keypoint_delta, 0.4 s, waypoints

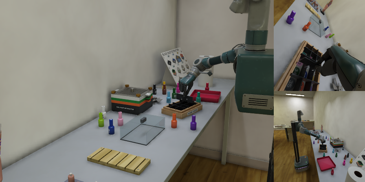R 297 492 1663, -18 98 5, -76 -11 -64, 0, tips 15 37 124, 17 50 125, 7 45 63, -10 42 56, -22 41 51. Base. Camera 1488, 0 27 96, 100 2 0

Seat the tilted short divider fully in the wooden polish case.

R506511500490498503491497502t502513495i501492497m500500500r500500500l500500500 B500500500
